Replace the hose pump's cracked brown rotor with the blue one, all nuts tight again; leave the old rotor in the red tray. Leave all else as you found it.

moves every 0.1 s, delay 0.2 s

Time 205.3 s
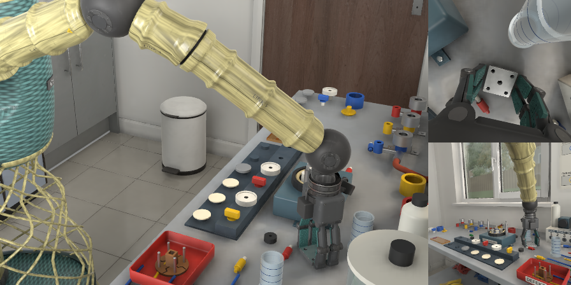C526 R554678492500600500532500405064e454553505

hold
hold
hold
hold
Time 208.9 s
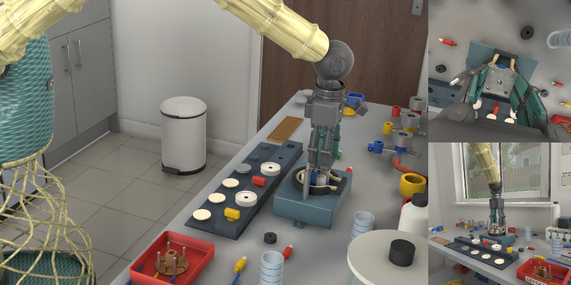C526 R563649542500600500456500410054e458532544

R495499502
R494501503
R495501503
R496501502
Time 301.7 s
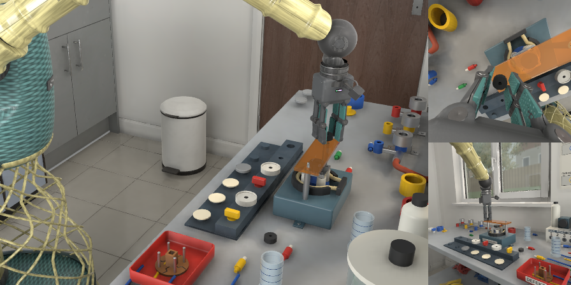C526 R568642560500600500406500466037e460531567

R500493500
R499486499
R493481491500495500500
R486481481500489500500e486483479
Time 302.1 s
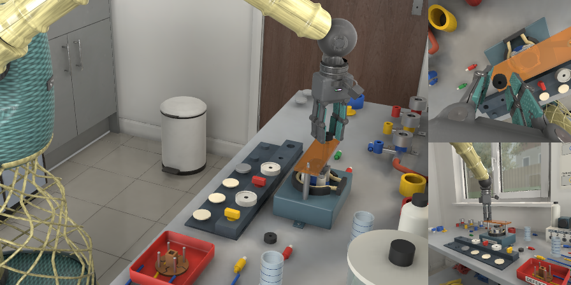C526 R568640560500600500405500467036e459530567

R479487467500486500500
R472494457500486500500
R470500454500487500500
R469502454500487500508
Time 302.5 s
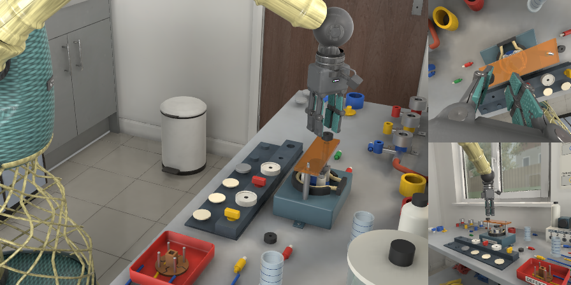C526 R563634551500600500411500455036e454524560

R469505454499486501500
R469508454499486501500
R470513456500486501500
R471519457500487500500
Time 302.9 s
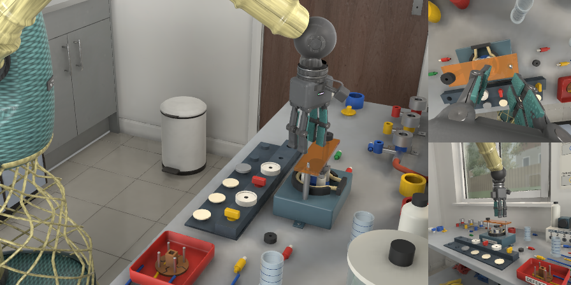C526 R548635529501600500423500436044e443516540

R474527461500487500500e490505463
R478535466499486500500e495511465
R483543473499486500500
R487547481499487501500
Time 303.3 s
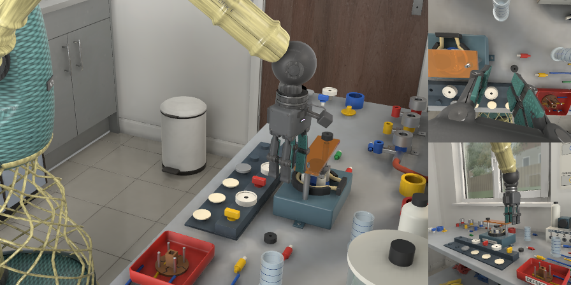C526 R536645511501600501438501421044e439518524

R492545488499487501500
R496538494500487500500
R498527498500489499500
R499516500500492499500
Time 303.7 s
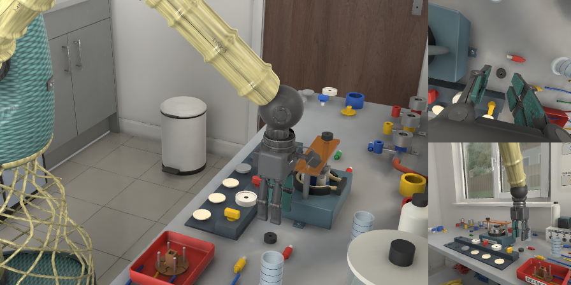C526 R531662504500600500453500412044e442525517

R499507501
R500501501
hold
hold
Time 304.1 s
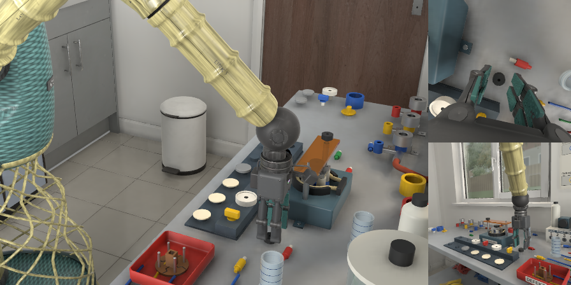C526 R531671503501600500465501406044e444530513

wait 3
R499500501499500501500
R498501501
R498504502
R498506502
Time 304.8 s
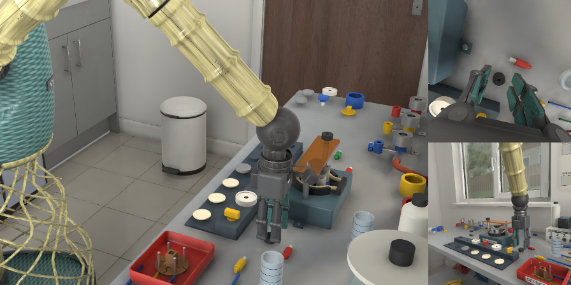C526 R531671503500600499464499407044e444530515

R499509501
R500511500
R500509500
R500504500
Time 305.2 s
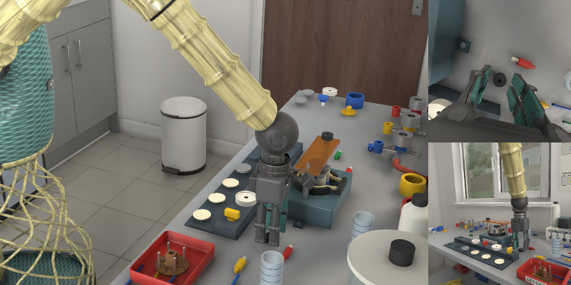C526 R530674504500600499464499407044e445531515

hold
R499499501500500500473
hold
hold
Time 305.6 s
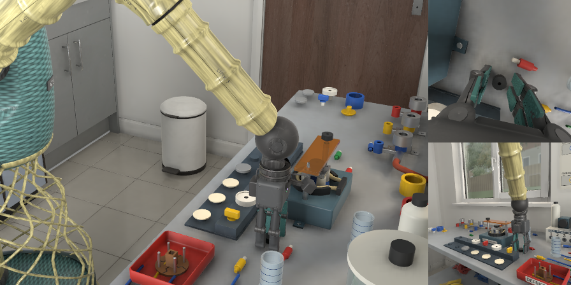C526 R530676503500600500464499407044e446533514

hold
hold
R500500501500500500492
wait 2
R500497500
R500493500500499500500
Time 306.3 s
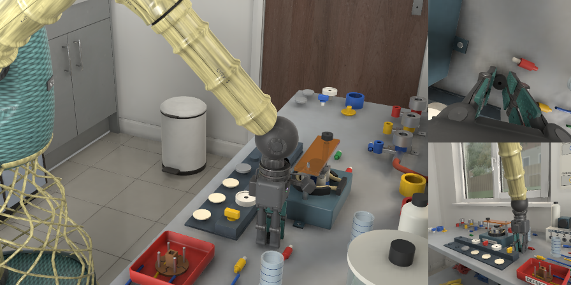C526 R530676504500600500464500407024e446533514

R500482500500493500500
R500469501500487500500e483487489
R501457502500484500500
R502451503500483500500
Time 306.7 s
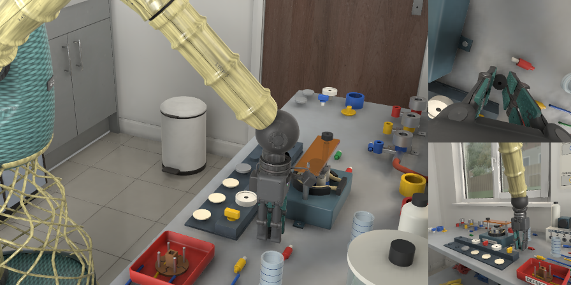C526 R530669504500600500474500403024e442529512

R507449507500483500500
R512452512500484501500
R519457519500483501500
R525464524500483500500
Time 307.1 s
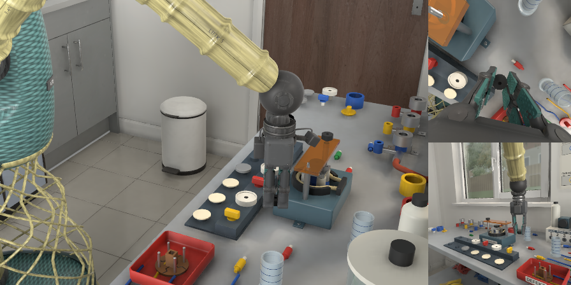C526 R533648507500600500499500400024e434522511

R530474530500484500500
R533483534500484500500
R533491532500483500500e521515511
R528496528500484500500
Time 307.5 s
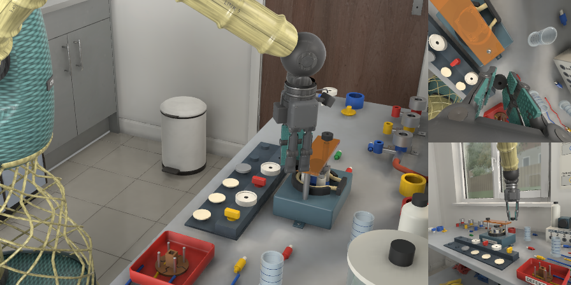C526 R545636519499600500524500403024e439523516

R519502519501487499500
R512506512501491499500
R505507505500495499500
R501505501
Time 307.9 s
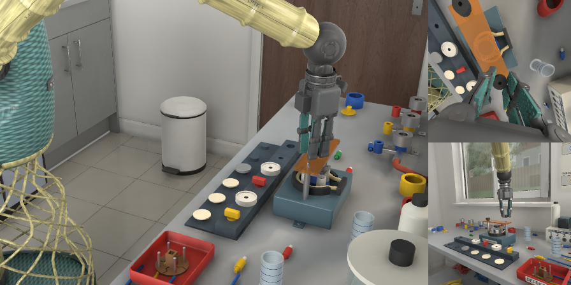C526 R555636527499600500543500410024e445529519

R499502500500500500500
hold
hold
hold
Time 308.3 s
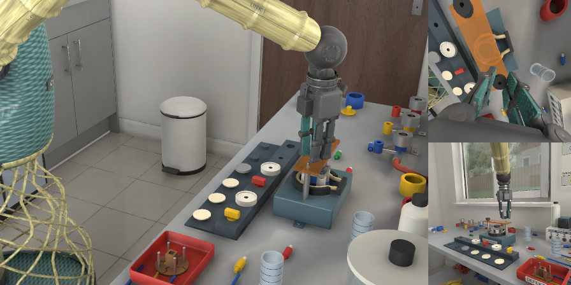C526 R555637528500600500544500410024e446529519

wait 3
R498500500
R496501500
R494501498
R493501497
R493502497
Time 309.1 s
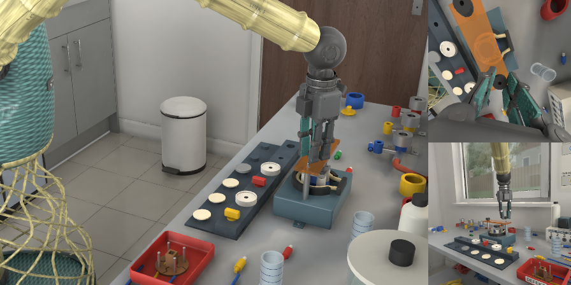C526 R554638527500600500544500410024e445528518

R495503498
R498504500
R499505501
R500505501
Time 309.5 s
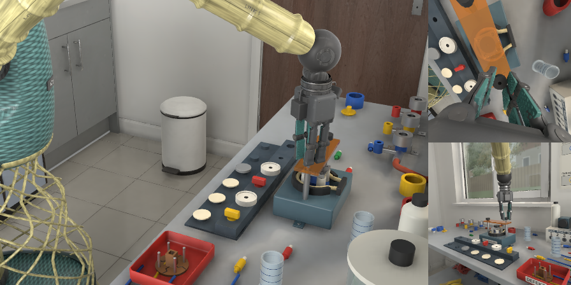C526 R552639526500600500544500410024e444528517

R500505500
hold
hold
R500502501500512500500
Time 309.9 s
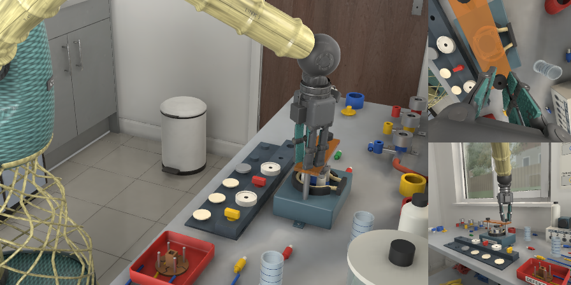C526 R551641526500600500544500410024e445529517

R500502501500526500500
R500502501500538500500
R500502501500546500500e504491524
R500502501500550500500
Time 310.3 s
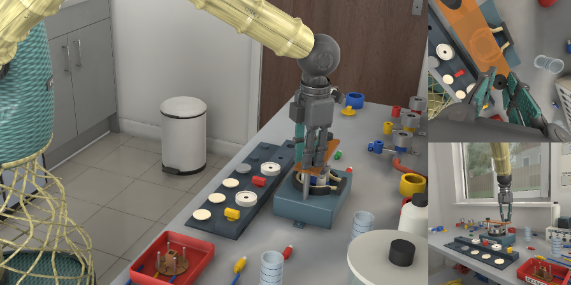C526 R551641526500600500520500402024e446526523

R500502501500551500500
R500502501500551500500
R500502501500551500500
R500502501500551500500
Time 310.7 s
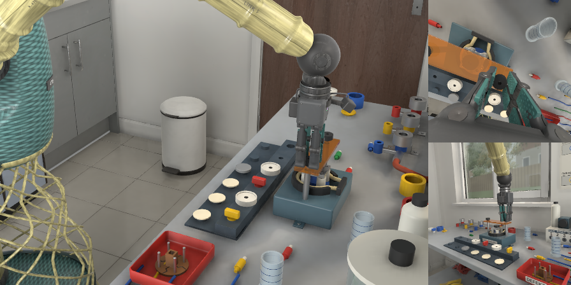C526 R551641526500600500449500414024e448523535

R500502501500551500500e506498531
R500502501500551500500
R500502501500551500500
R500502501500552500500
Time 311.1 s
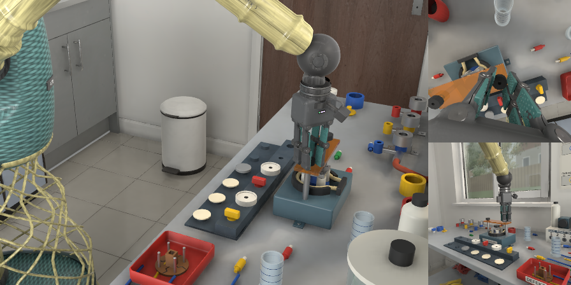C526 R551641526500600500404500472024e451522549

R500502502500551500500
R500502501500551500500
R500502501500551500500
R500502501500551500500
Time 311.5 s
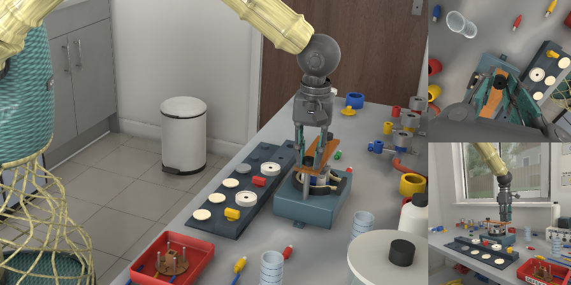C526 R551641526500600500411500546024e454523563

R500502501500550500500
R500502501500543500500
R500502501500533500500e504507515
R500502501500518500500
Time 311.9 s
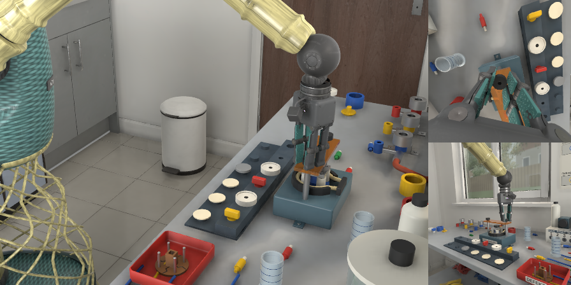C526 R552641526500600500465500594024e457527575

hold
R500502501500501500500
hold
R500500500500500500500
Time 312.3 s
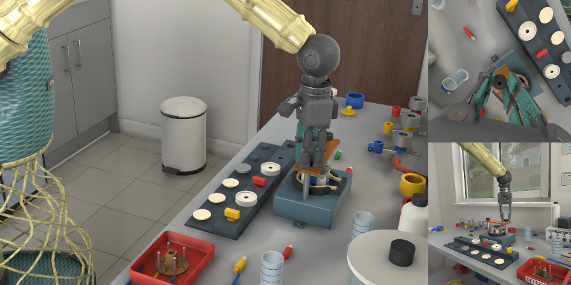C526 R552641526500600500486500599024e457528577

hold
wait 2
R500501501500488500512
R500501501500475500500
R500502501501461500500
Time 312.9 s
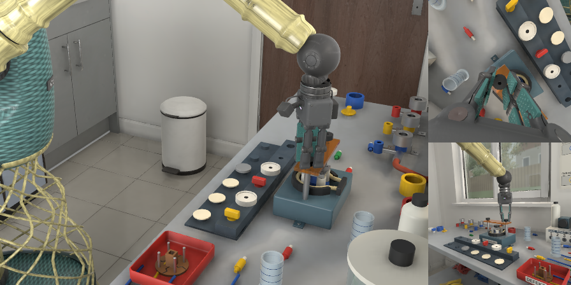C526 R552641526500600499480501598024e457528576

R500500500500450500500
R500499500500445500500
R500499501500445500500
R500499501500444500500
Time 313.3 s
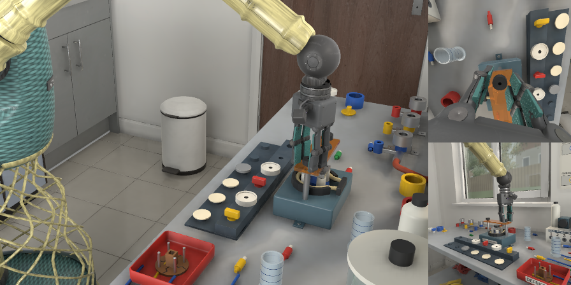C526 R552642526500600500422500563036e455524565

R499500500500444500500
R499500500500445500500e491497461
R500499500500445500500
R500499500500445500500
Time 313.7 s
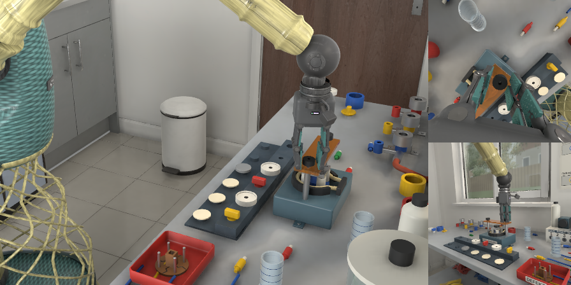C526 R551642526500600500400500494036e452522554

R500500501500445500500
R500500501500445500500
R500500500500445500500
R500500500500444500500e494510463
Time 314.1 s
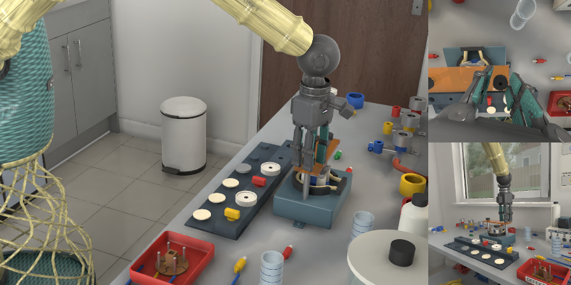C526 R552641526500600500445500416036e448523535

R500500501500445500500
R499500501500444500500
R499500501500445500500
R500499500500445500500
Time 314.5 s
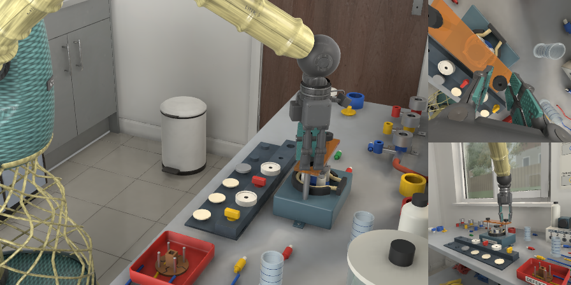C526 R552641526500600500515500401036e446526523

R500500500500445500500e496517470
R500501501500445500500
R499500500500445500500
R500499501500444500500
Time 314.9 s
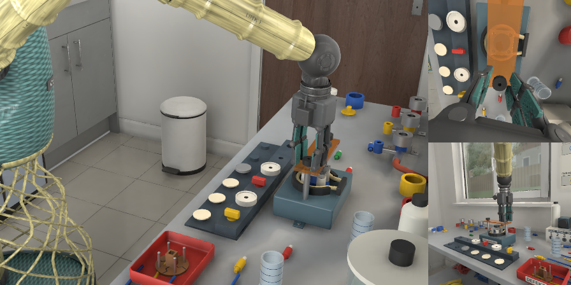C526 R552641526500600500583500445036e444532511

R500500501500444500500e497518478
R500500501500444500500
R500500500500445500500
R499500501500445500500e498517483
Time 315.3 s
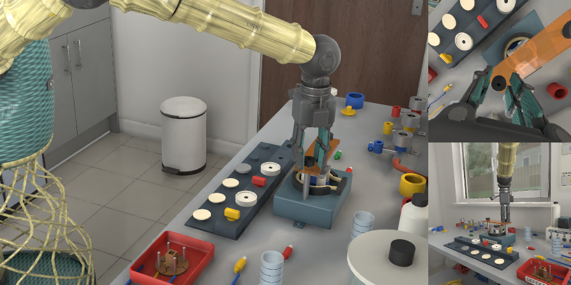C526 R552641527500600500594500535036e443541499

R499499501500447500500
R500500501500456500500
R500500501500469500481
R500500501500494500500
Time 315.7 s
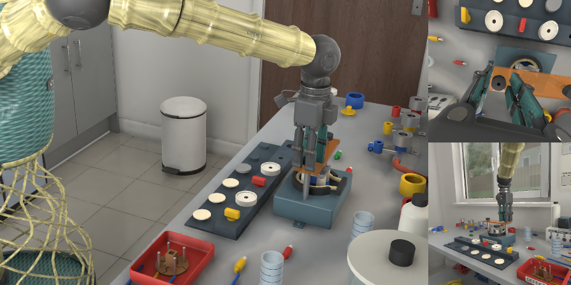C526 R552641527500600500549500587036e442547494

R500499501500519499500e499496502
R500499502500539499500
R500499502501550500500
R500499501500555500492e501485514
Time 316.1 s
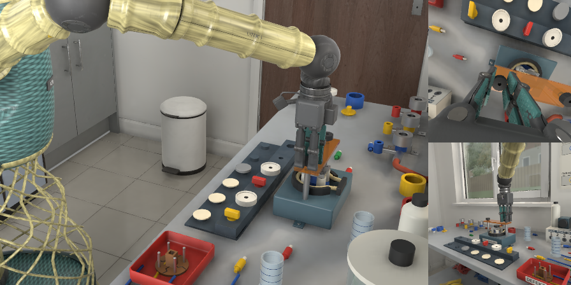C526 R552641526500600500559500580024e442546494

R500499501500556500500
R500499501500557500500
R500499501500556500500
R500499501500555500500e502484520
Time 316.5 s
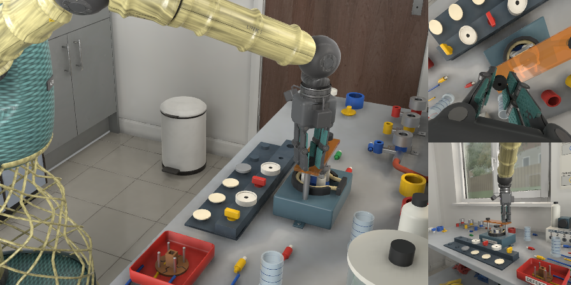C526 R552642526500600500599500510024e443539501

R500499501500555500500
R500499501500556500500
R500499501500556500500
R500499501500556500500e504485527
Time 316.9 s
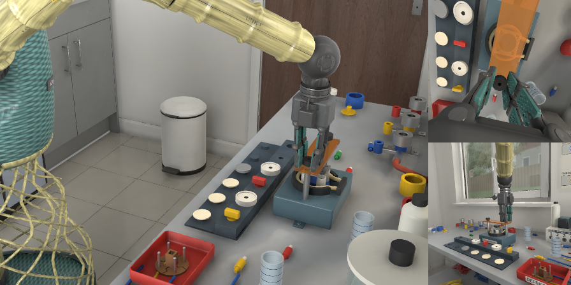C526 R552642526500600500581500442024e444534508

R500499501500556500500
R500498501500556500500
R500498501500555500500
R500498501500555500500e505491531
